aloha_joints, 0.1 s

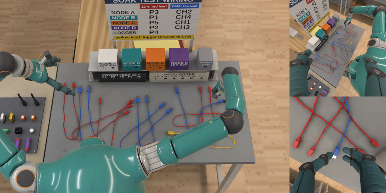R joints 36 106 -49 78 112 -65 -48, 360 -659 909, 6 -2 -100, 84 54 4, 24, tips 0 -21 146, 12 20 147, -12 20 147. L joints 130 59 -37 96 -54 96 -71, 295 29 1414, 19 -60 -78, -95 -30 0, 126, tips 0 75 145, 12 -74 147, -12 -74 147. Torso joints 466. Base. Camera -428 -143 2433, 50 -8 -86, -19 -98 -2
[2.271, 1.036, -0.647, 1.669, -0.947, 1.677, -1.231, 1.00, 0.000, 0.075, 0.145, 0.012, -0.074, 0.147, -0.012, -0.074, 0.147, 0.625, 1.854, -0.850, 1.367, 1.950, -1.143, -0.838, 0.19, 0.000, -0.021, 0.146, 0.012, 0.020, 0.147, -0.012, 0.020, 0.147, 0.466, 0.000, 0.000, 0.000]

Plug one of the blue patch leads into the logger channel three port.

[2.271, 1.035, -0.648, 1.669, -0.948, 1.677, -1.232, 1.00, 0.000, 0.075, 0.145, 0.012, -0.074, 0.147, -0.012, -0.074, 0.147, 0.648, 1.871, -0.827, 1.385, 1.945, -1.184, -0.858, 0.19, 0.000, -0.021, 0.146, 0.012, 0.020, 0.147, -0.012, 0.020, 0.147, 0.466, 0.000, 0.000, 0.000]
